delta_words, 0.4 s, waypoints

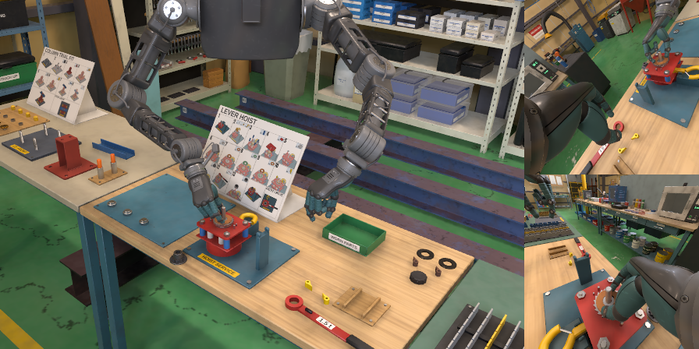R -101 832 1325, 50 87 1, 0 2 -100, 20, tips 15 22 124, 15 70 125, 6 43 69, -10 42 61. L 168 732 1177, 0 100 1, 93 -1 37, 17, tips 15 -25 125, 15 -70 125, 6 -43 74, -10 -40 66. Base. Camera 947, 1 46 89, 100 -2 0

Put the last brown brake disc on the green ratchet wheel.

R right 0 tipaway 0 open 7t500496500i500506500m500500506r500499505 L right 0t500500500i500501500m500500500r500500500 B500500500
